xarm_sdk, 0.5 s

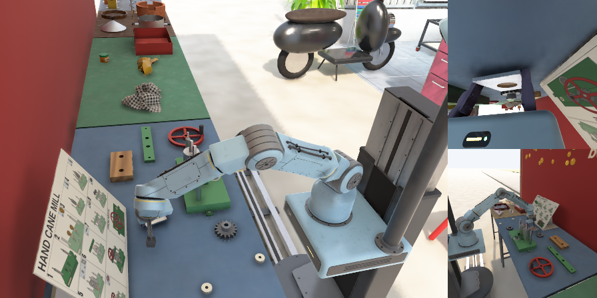R 702 -21 816, 13 -41 -90, 96 28 1, 69. Base. Camera 687 793 1650, -23 -79 -57, -97 24 5
arm.set_servo_cartesian([701.6, -21.4, 816.4, 179.6, 25.5, 106.3])
arm.set_gripper_position(813)
base.move(0.0, 0.0, 0.0)

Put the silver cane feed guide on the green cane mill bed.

arm.set_servo_cartesian([686.7, -32.9, 876.4, 179.4, 20.5, 100.1])
arm.set_gripper_position(681)
base.move(0.0, -0.1, 0.0)
